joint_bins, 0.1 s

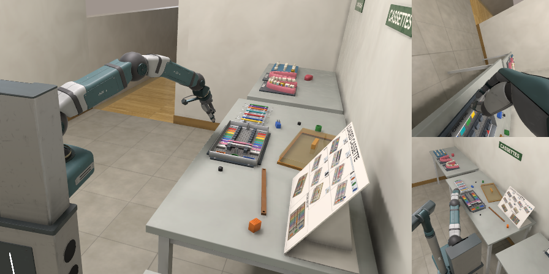R joints 29 63 50 25 -45, 742 -394 72, -2 -47 -88, 99 9 -7, 3, tips 16 34 124, 15 60 126, 6 44 74. Torso joints 616. Base. Camera -770 -574 656, 90 12 -41, 17 -98 7

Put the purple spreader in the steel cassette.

128 128 128 128 128 9 128 128 128 128 128 128 128 128 128 128 137 128 127
